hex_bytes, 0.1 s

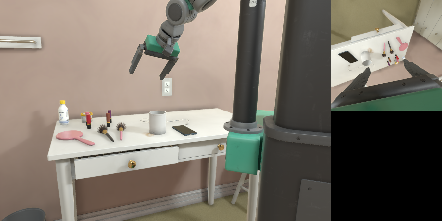R -66 52 874, -43 71 55, -88 -20 -42, 110. Camera 1120, 0 21 98, 100 -1 0

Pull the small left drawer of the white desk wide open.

8CF7A38D67B78608435D1
